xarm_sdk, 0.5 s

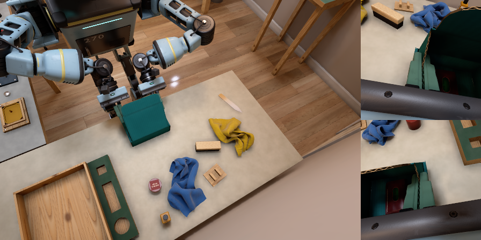R 562 -85 983, 78 1 -62, 2 -100 1, 1. L 568 80 964, 91 0 -41, 0 -100 0, 1. Base. Camera 986 -113 1738, -38 27 -89, 47 88 7
right.set_servo_cartesian([561.6, -84.8, 982.6, 179.0, -51.5, 1.8])
right.set_gripper_position(6)
left.set_servo_cartesian([567.8, 80.4, 964.3, -179.9, -65.9, 0.2])
left.set_gripper_position(8)
base.move(0.0, 0.0, 0.0)

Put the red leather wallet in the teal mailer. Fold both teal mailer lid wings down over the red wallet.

right.set_servo_cartesian([545.8, -82.6, 963.6, 178.3, -64.5, 2.9])
right.set_gripper_position(137)
left.set_servo_cartesian([558.2, 79.1, 946.5, -177.4, -78.9, -2.3])
left.set_gripper_position(0)
base.move(-0.1, 0.0, 0.0)
